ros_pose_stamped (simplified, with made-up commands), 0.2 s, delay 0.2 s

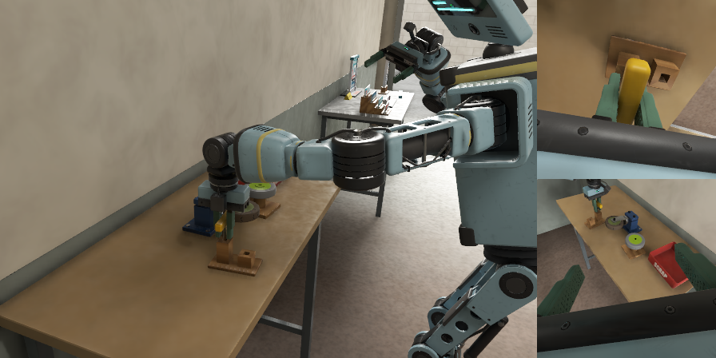R 384 -55 416, 37 83 -41, 92 -27 28, 110. L 487 578 87, 1 0 -100, -94 -35 -1, 17. Base. Camera -107 1252 593, 53 -76 -38, -81 -58 3
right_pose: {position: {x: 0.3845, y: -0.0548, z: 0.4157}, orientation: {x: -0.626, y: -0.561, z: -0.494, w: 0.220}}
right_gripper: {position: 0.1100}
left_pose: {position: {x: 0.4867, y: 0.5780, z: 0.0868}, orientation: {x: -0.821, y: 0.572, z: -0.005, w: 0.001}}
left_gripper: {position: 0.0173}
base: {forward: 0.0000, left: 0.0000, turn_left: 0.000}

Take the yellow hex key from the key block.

left_pose: {position: {x: 0.4871, y: 0.5765, z: 0.1470}, orientation: {x: -0.663, y: 0.749, z: -0.003, w: 0.001}}
left_gripper: {position: 0.0003}
base: {forward: 0.0001, left: 0.0001, turn_left: 0.000}
